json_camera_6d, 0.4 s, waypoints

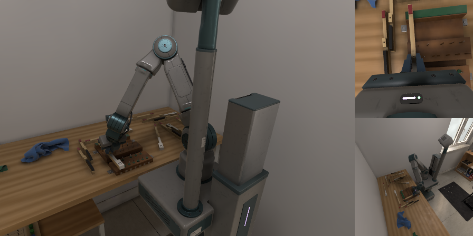R -319 153 1041, -37 60 71, 78 -21 58, 12. Base. Camera 649, 5 -91 -41
{"arm": {"position": [-0.319, 0.153, 1.041], "rotation": [-0.497, -0.774, 0.392, 0.784, -0.208, 0.584], "gripper": 0.012}, "base": [0.000, 0.000, 0.000]}

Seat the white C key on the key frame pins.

{"arm": {"position": [-0.319, 0.153, 1.041], "rotation": [-0.497, -0.774, 0.393, 0.785, -0.207, 0.584], "gripper": 0.027}, "base": [0.000, 0.000, 0.000]}
